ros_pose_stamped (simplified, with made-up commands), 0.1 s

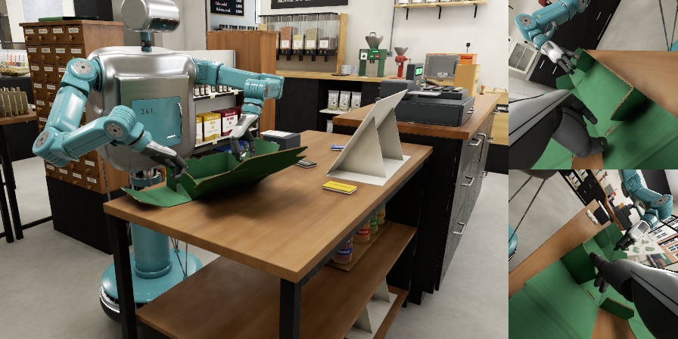R 531 -168 43, 20 5 -98, 0 100 5, 0, tips 64 97 79, 23 69 99, 5 72 105. L 544 110 75, 20 20 -96, -6 98 19, 16, tips 15 -25 124, 15 -69 125, 7 -44 74. Base. Camera 1520 -668 425, -73 61 -30, 64 77 0
right_pose: {position: {x: 0.5313, y: -0.1676, z: 0.0426}, orientation: {x: 0.002, y: 0.995, z: 0.025, w: 0.100}}
right_gripper: {position: 0.0000}
right_thumb: {thumb_x: 0.0637, thumb_y: 0.0967, thumb_z: 0.0791}
right_index: {index_x: 0.0227, index_y: 0.0690, index_z: 0.0995}
right_middle: {middle_x: 0.0046, middle_y: 0.0723, middle_z: 0.1048}
left_pose: {position: {x: 0.5441, y: 0.1101, z: 0.0754}, orientation: {x: -0.019, y: 0.990, z: 0.099, w: 0.102}}
left_gripper: {position: 0.0165}
left_thumb: {thumb_x: 0.0148, thumb_y: -0.0246, thumb_z: 0.1239}
left_index: {index_x: 0.0153, index_y: -0.0686, index_z: 0.1253}
left_middle: {middle_x: 0.0067, middle_y: -0.0435, middle_z: 0.0742}
base: {forward: 0.0000, left: 0.0000, turn_left: 0.000}

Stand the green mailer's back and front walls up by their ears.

right_pose: {position: {x: 0.5284, y: -0.1701, z: 0.0249}, orientation: {x: -0.008, y: 0.994, z: 0.002, w: 0.105}}
right_thumb: {thumb_x: 0.0709, thumb_y: 0.0891, thumb_z: 0.0833}
right_index: {index_x: 0.0236, index_y: 0.0723, index_z: 0.1032}
right_middle: {middle_x: 0.0046, middle_y: 0.0724, middle_z: 0.1048}
left_pose: {position: {x: 0.5451, y: 0.1097, z: 0.0743}, orientation: {x: -0.019, y: 0.990, z: 0.099, w: 0.101}}
left_gripper: {position: 0.0164}
left_thumb: {thumb_x: 0.0147, thumb_y: -0.0247, thumb_z: 0.1239}
left_index: {index_x: 0.0149, index_y: -0.0681, index_z: 0.1253}
left_middle: {middle_x: 0.0066, middle_y: -0.0436, middle_z: 0.0739}
base: {forward: 0.0000, left: -0.0001, turn_left: 0.000}
